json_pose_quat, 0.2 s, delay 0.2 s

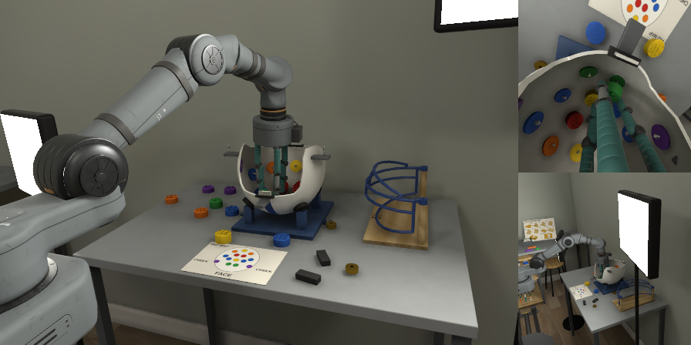R 701 -133 95, 9 9 -99, -90 44 -4, 47. Base. Camera -196 -488 437, 88 38 -29, 38 -92 -7
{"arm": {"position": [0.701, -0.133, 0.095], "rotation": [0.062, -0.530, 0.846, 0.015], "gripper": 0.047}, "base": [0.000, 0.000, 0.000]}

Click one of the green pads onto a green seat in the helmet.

{"arm": {"position": [0.695, -0.129, 0.087], "gripper": 0.043}, "base": [0.000, 0.000, 0.001]}
